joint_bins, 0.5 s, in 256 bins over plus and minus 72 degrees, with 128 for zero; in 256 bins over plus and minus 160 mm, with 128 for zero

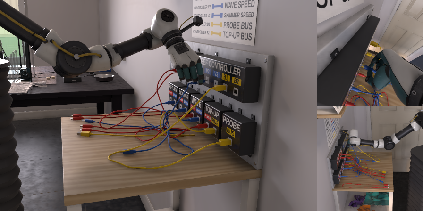R joints 43 21 63 -26 -101 107, 531 -537 183, 29 -17 -94, -51 -86 0, 0, tips 17 36 106, 18 56 108, 7 45 63, -11 43 56, -22 42 51. Torso joints 406. Base. Camera -236 -1115 373, 69 67 -26, 70 -72 1

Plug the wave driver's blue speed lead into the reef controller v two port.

127 128 130 127 129 130 0 128 128 128 128 128 128 128 128 128 128 128 128 128 128 128 128 128 128 128
